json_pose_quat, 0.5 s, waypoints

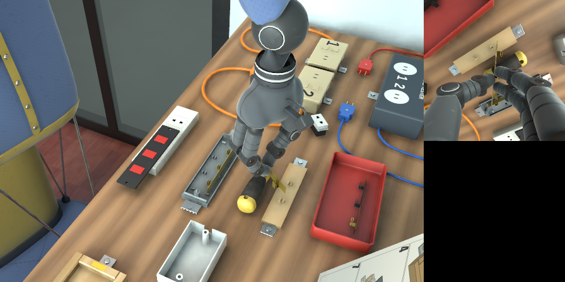R 604 243 72, 1 0 -100, -33 -94 0, 0, tips 0 -10 176, 15 9 177, -15 8 178. Base. Camera 890 -241 660, -46 55 -70, 76 65 1
{"arm": {"position": [0.604, 0.243, 0.072], "rotation": [0.001, -0.986, 0.168, -0.004], "gripper": 0.000, "thumb": [0.000, -0.010, 0.176], "index": [0.015, 0.009, 0.177], "middle": [-0.015, 0.008, 0.178]}, "base": [0.000, 0.000, 0.000]}

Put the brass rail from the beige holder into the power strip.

{"arm": {"position": [0.559, 0.231, 0.073], "rotation": [0.001, -0.954, -0.301, -0.003], "thumb": [0.000, 0.001, 0.171], "index": [0.015, -0.001, 0.173], "middle": [-0.015, -0.001, 0.174]}}
